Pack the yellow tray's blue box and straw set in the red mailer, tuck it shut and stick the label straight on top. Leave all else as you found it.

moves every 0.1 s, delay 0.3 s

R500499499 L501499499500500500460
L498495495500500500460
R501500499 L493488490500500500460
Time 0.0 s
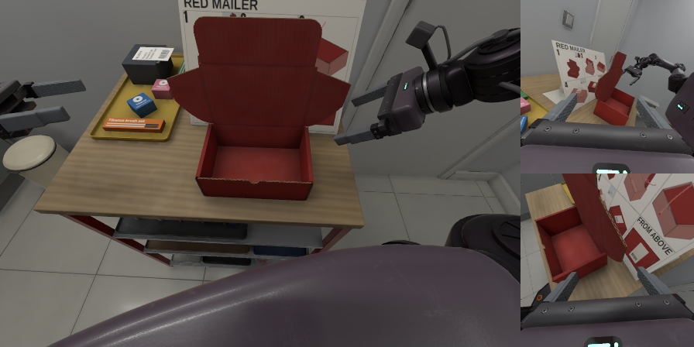C558 R545579332441573535547496588110e625528241 L423559325593507535535477410110e374570224 E483557

L488480484
L484473478
L481468475500500500460
L480467474500500500464
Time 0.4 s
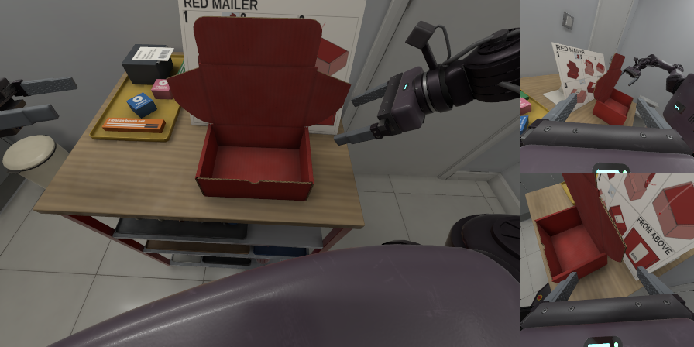C558 R545579332441573534547496588110e625528241 L420554321593507535536476410102e373568220 E483557

L481468474
L482469475
L485474480
L490480485
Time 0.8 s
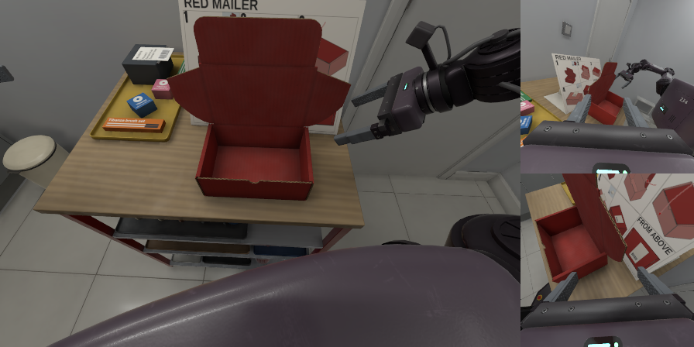C558 R545579332441573534547496588110e625528241 L411540311593507535536476410051e372560213 E483557

L495489490
L498496495
hold
hold
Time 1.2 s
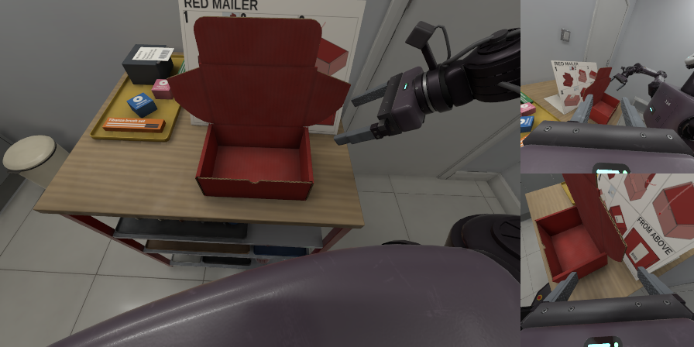C558 R545579332441573535547496588110e625528241 L406532305593507535536476410051e372555209 E483557

L502499499
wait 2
B499502495
B498506487
B498511477
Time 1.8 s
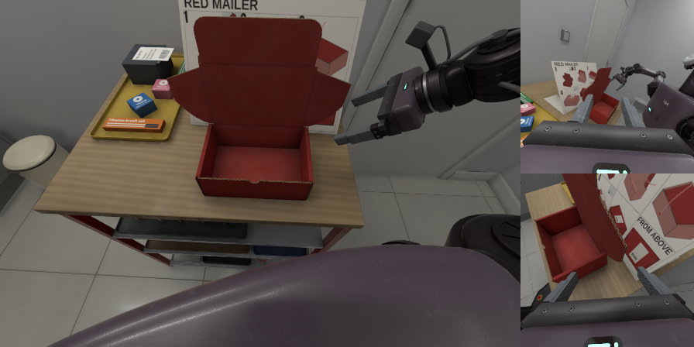C558 R545579332441573534547496588110e625528241 L406532304593507535536476410051e372554209 E483557

B497516469
B496520461
B495523453
B494526446
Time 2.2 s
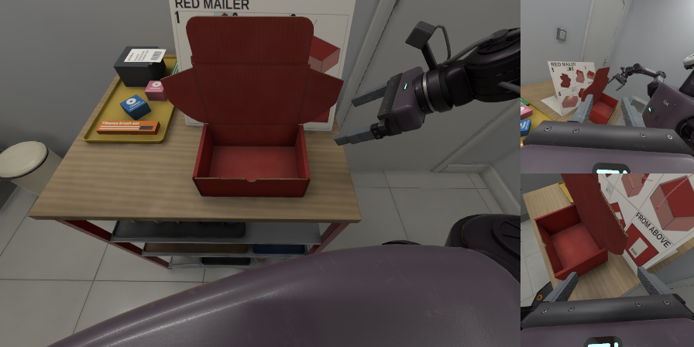C558 R545579332441573534547496588110e625528241 L406531304593507535536476410051e372554209 E483557

B494529440
B493531434
B493534429
B493536426
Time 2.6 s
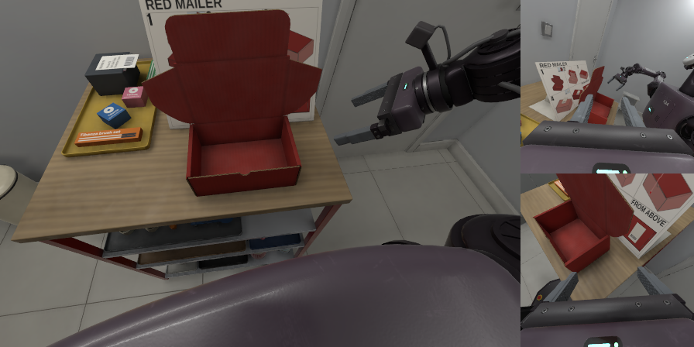C558 R545579332441573534547496588110e625528241 L406531304593507535536476410051e372554209 E483557

B493538423
B493539421
B493539420
B493539420
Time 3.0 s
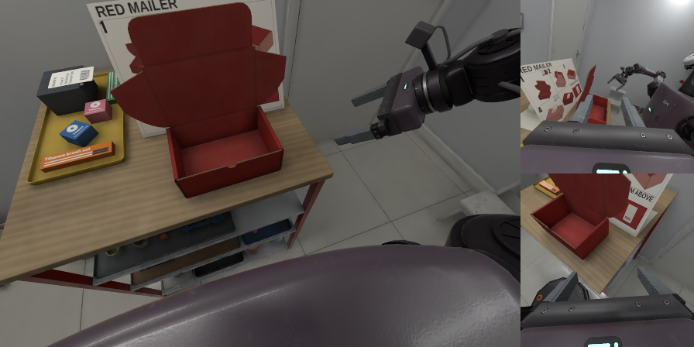C558 R545579332441573534547496588110e625528241 L406532304593507535536476410051e372554209 E483557

B493538421
B493537423
B493536426
B493534429
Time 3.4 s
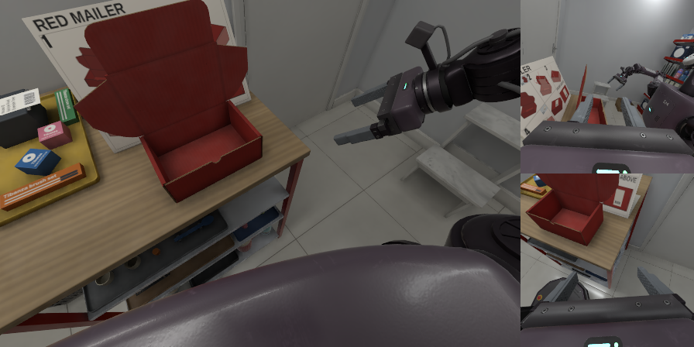C558 R545579332441573535547496588110e625528241 L406532305593507535536476410051e372554209 E483557

B494532434
B494529440
B494526447
B495522454
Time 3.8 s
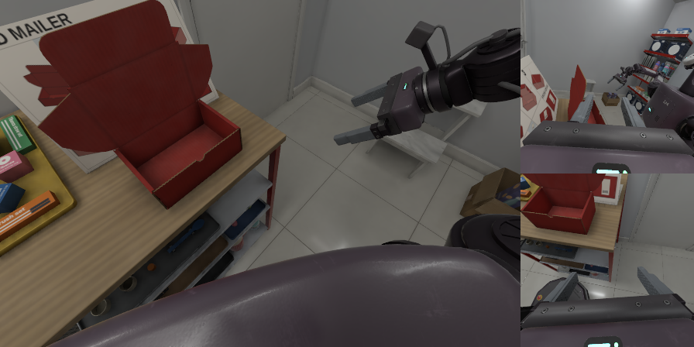C558 R545579332441573535547496588110e625528241 L406532305593507535536476410051e372554209 E483557

B496518461
B497514469
B497511478
B498507487
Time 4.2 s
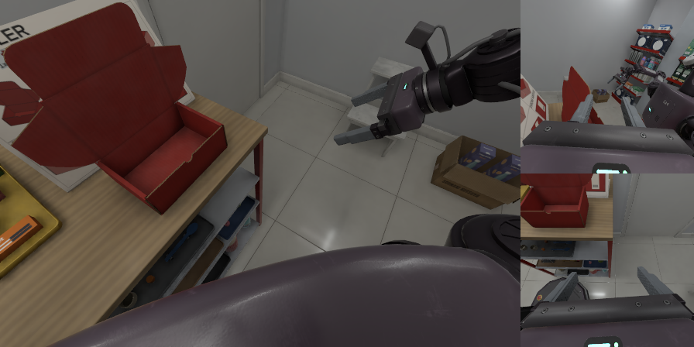C558 R545579332441573535547496588110e625528241 L406532304593507535536476410051e372554209 E483557

hold
hold
hold
hold
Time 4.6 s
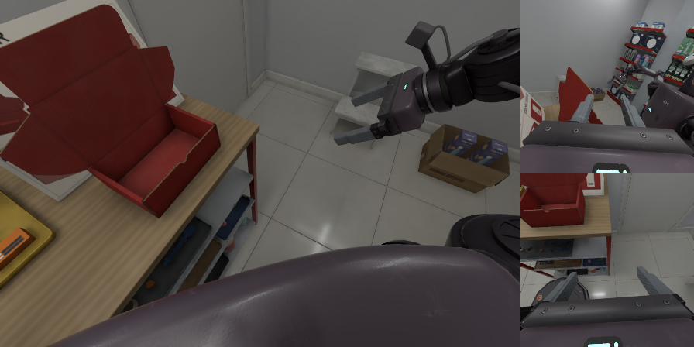C558 R546579332441573535547496588110e625528241 L406532304593507535536476410051e372554209 E483557

hold
hold
E509497
E532489
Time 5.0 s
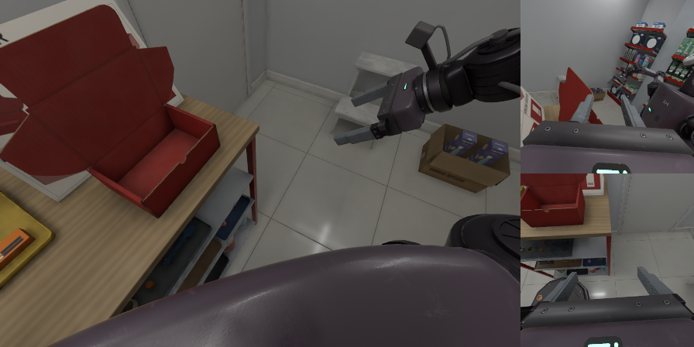C558 R545579332441573534547496588110e625528241 L406532304593507535536476410051e372554209 E483557

E565478
E597466
E622458
E635454
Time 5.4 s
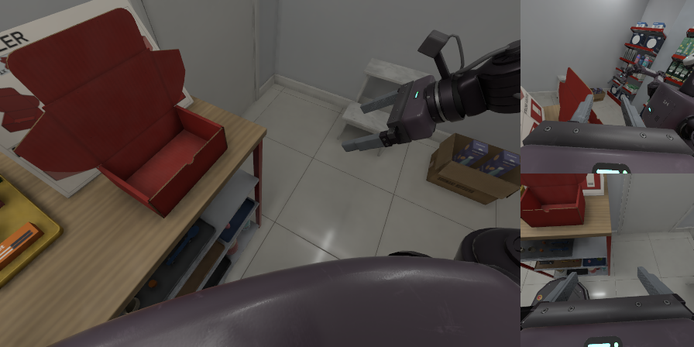C555 R557579326446573541557496582110e625529226 L415532314597507524525476406051e370555223 E490555

E634454
E618459
E590469
E554482
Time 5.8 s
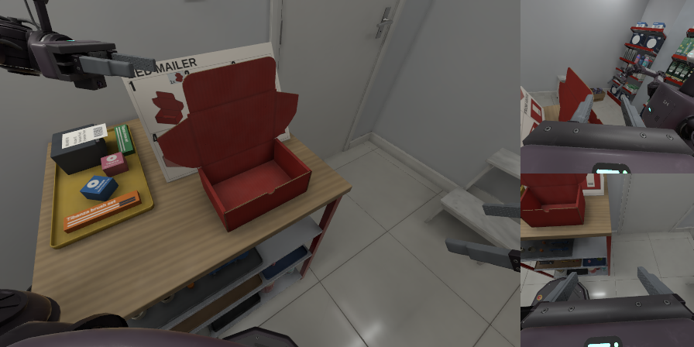C545 R598583280475573563592496540110e604533159 L471536345595507470472476407051e386559291 E522544

hold
hold
hold
hold
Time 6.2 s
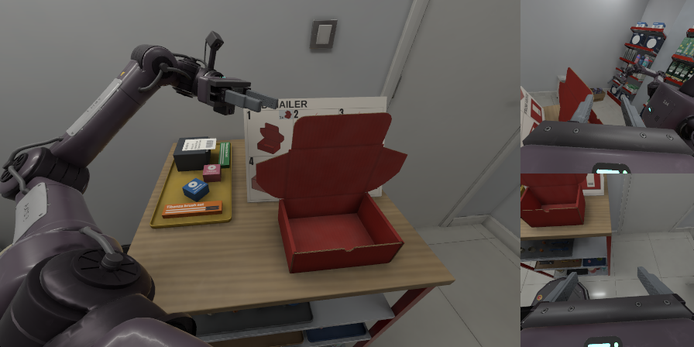C538 R609585247496573568599496510110e578535130 L508538348581507442445476420051e410561322 E540538

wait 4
Le497497497
hold
L499497506498496500500
L498493518496491499500
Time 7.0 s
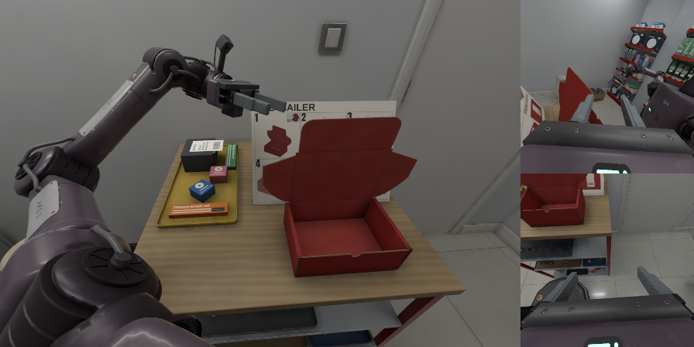C538 R609586246497573568600496509110e577535130 L509538348581507441444476420051e410561323 E540538

L496489532492485499500
L495485544489480499500
L495483551488477500500
L497482553487474501500
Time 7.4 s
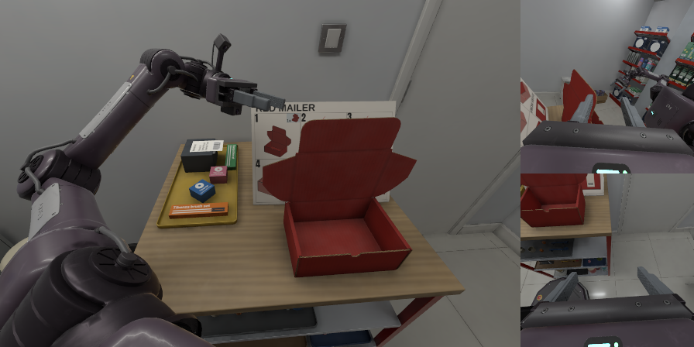C538 R609586246497573568600496509110e577535130 L509537354586504449452473417051e412566324 E540538

L499482554486473501500
L500484555485472501500
L500485556483471501500
L501486555481471499500
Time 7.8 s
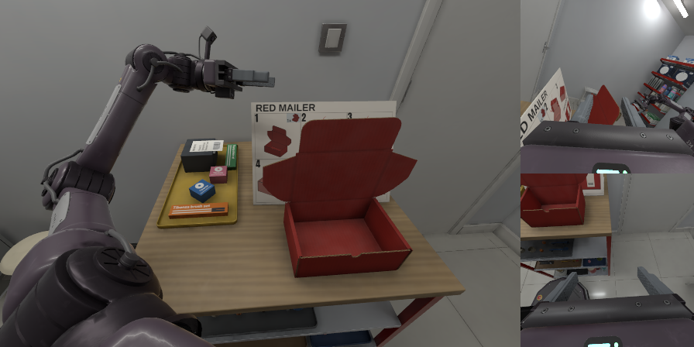C538 R609586246497573568600496509110e577535129 L507530376598498482483456412051e416571326 E540538

L502488552479470496500
L501491549478470493500
L500495545478470492500
L499498541478470491500
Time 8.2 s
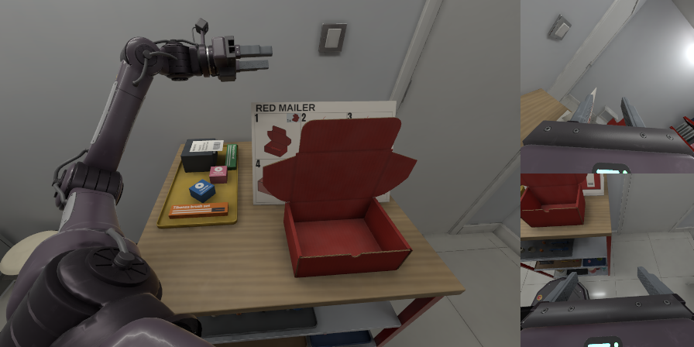C538 R609586246497573568600496509110e577535130 L507524401597499525518433428051e419572328 E540538

L498501537478471490500
L496505533478471488500
L494508529479471486500
L492511525480472485500
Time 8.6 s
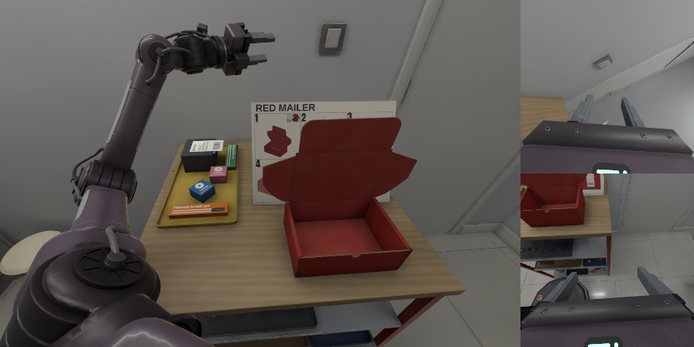C538 R609586246497573568600496509110e577535129 L507523421576504564532411467051e426572332 E540538

L490513522481472483500
L489515519482472482500
L487518517482473482500
L485520514482473481500
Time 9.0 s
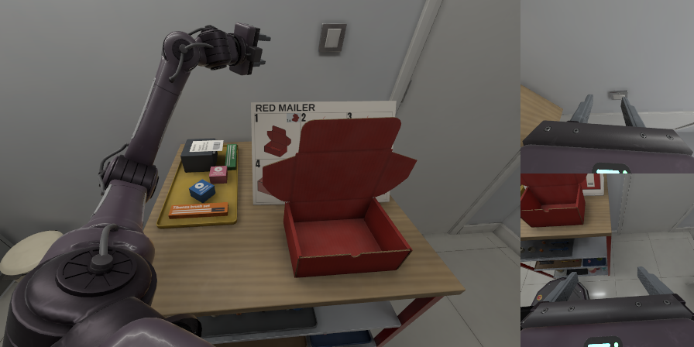C538 R609586246497573568600496509110e577535129 L504528434545515588517402509051e437573337 E540538

L483523511482473480500
L481526509483473480500
L480528507483474480500
L479529505483474479500
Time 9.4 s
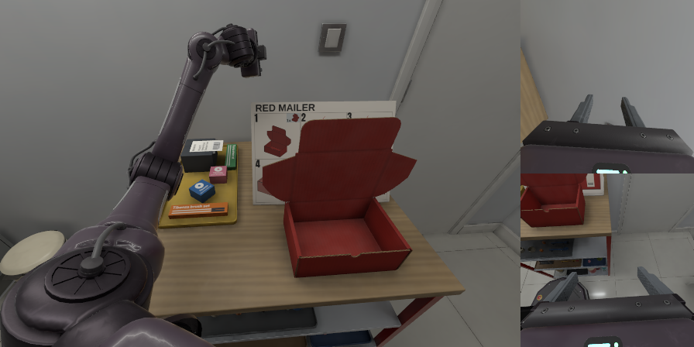C538 R609586246497573568600496509110e576535129 L498537442514533593479409535051e449573340 E540538

L479531503483475479500
L478534501483475478500
L477537499482475479500
L477540497480476480500
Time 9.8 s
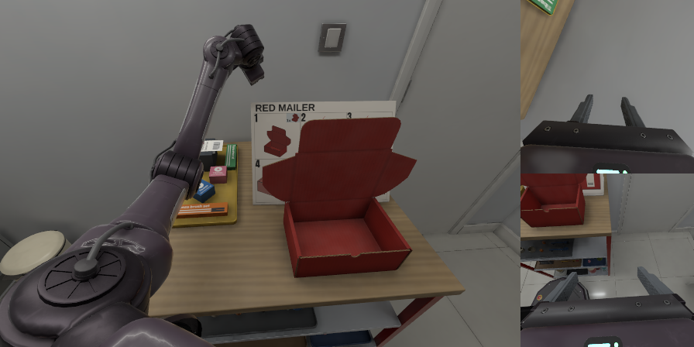C538 R609586246497573568600496509110e576535129 L489550445493556583438433540051e459573341 E540538

L477543494479476481500
L478547491478477483500
L481547487478479485500e500486502
L486546484480482486500e497486502
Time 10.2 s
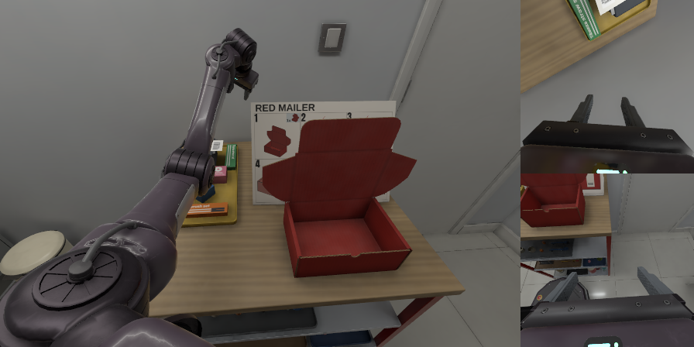C538 R609586246497573568600496509110e576535129 L479567445488580558409468525051e464570341 E540538

L491538485484487489500e498490502
L495526489489492493500e499494501
L497514492493495496500e500497500
L498507495e500497501
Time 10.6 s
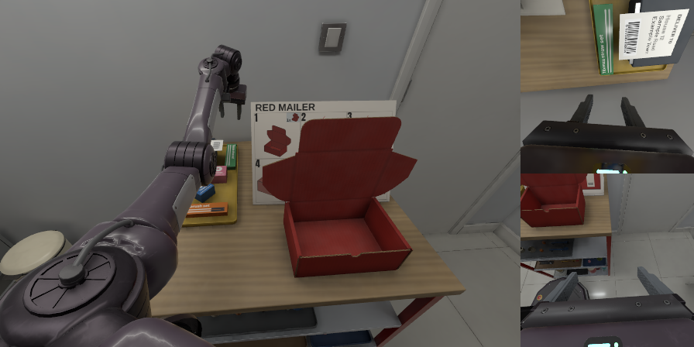C538 R609585246497573568600496509110e576535129 L472588440495596527400495502051e463565342 E540538

L500503497499499499500e501498501
hold
hold
hold
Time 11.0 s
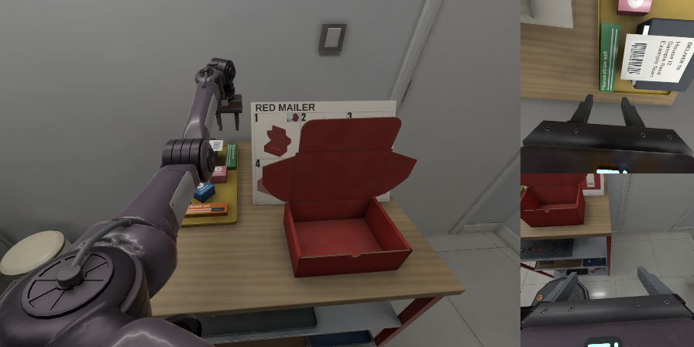C538 R609586246497573568600496509110e576535129 L471594438499598518400500495051e463564342 E540538

hold
L499498497
L499498496
hold
hold
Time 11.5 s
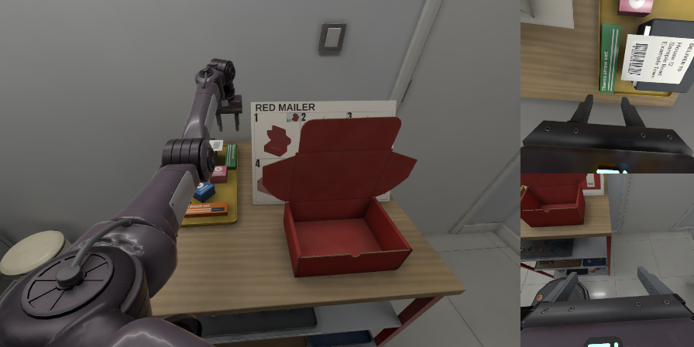C538 R609585246497573568600496509110e576535129 L471594437500598517400500495051e463565342 E540538

L500498498
hold
L500500499500500500497
L500509500
L500518502
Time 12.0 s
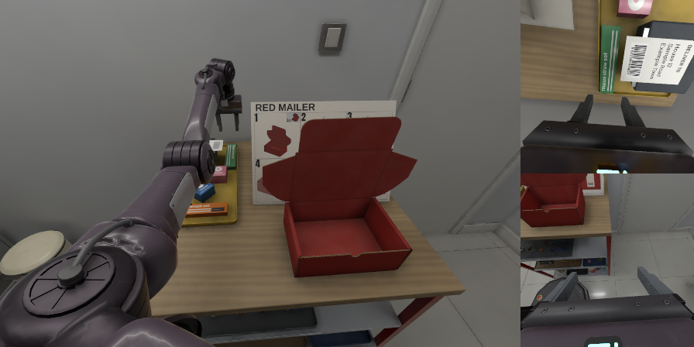C538 R609585246497573568600496509110e576535129 L471594437500598517400501495051e463566342 E540538

L500524503500499501500
L500525503
L500522501
L500517500
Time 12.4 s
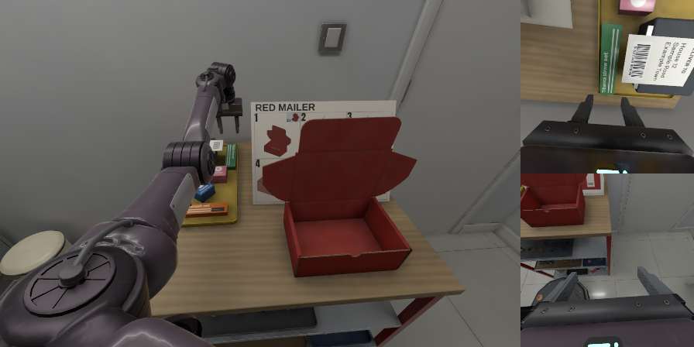C538 R609585246497573568600496509110e576535129 L471599438499599517400500495048e463567342 E540538

L500516500
L500515500
L500514500
L499513499
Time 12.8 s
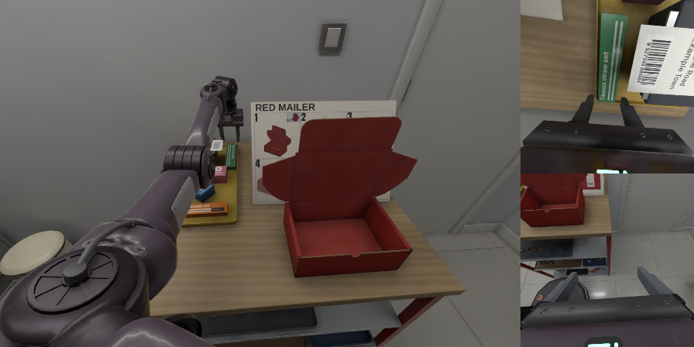C538 R609585246497573568600496509110e576535129 L471609439498599517400499494048e463569341 E540538

L495507498
L491501497
L490499497
L492499498
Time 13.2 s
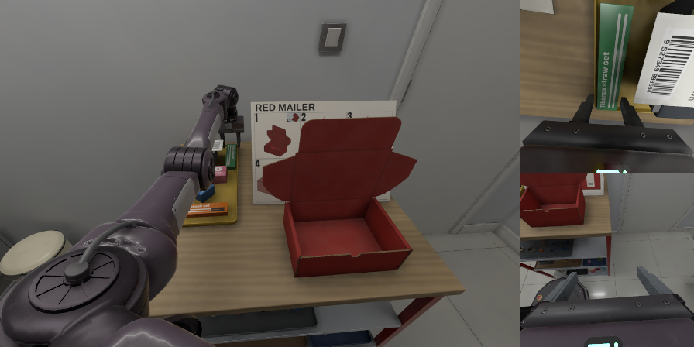C538 R609585246497573568600496509110e576535129 L471615440498598517400499494048e462570341 E540538

L495499498
L497499498
hold
hold
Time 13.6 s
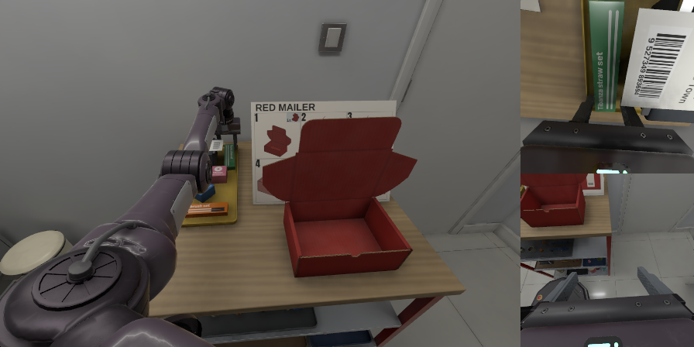C538 R609585246497573568600496509110e576535129 L467616440499598517400500494048e461571341 E540538

hold
L501502497500495500500
L502504496500492499497
L501503497500494499500
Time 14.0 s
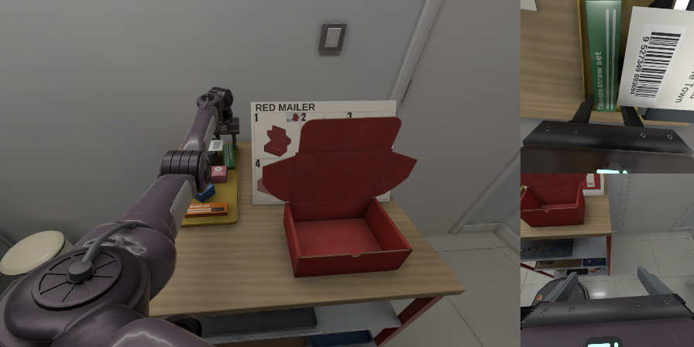C538 R609585246497573568600496509110e576535129 L467616440499598517400500494048e461571341 E540538

L500500498
hold
hold
L500499498500500500497
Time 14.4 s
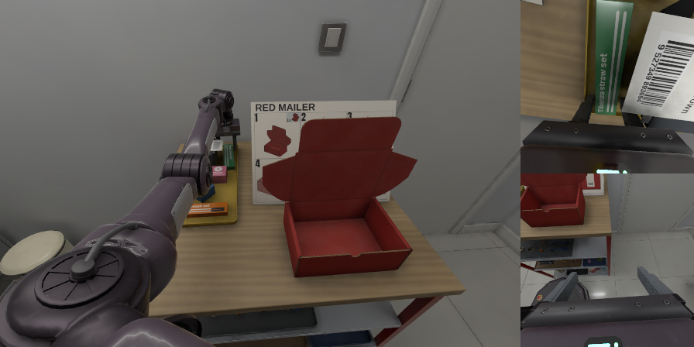C538 R609585246497573568600496509110e576535129 L467617439498599517401500486047e461573341 E540538

hold
L500499498500500500497
hold
L500499498500500500497
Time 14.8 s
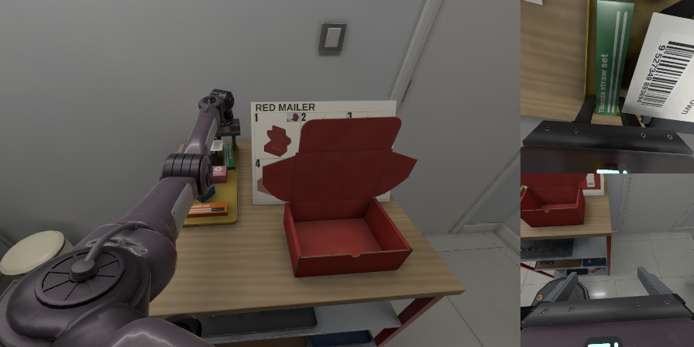C538 R609585246497573568600496509110e576535129 L467617439498599517401500486042e461573341 E540538

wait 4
L501491499
L502482499
L508477501
L515477503
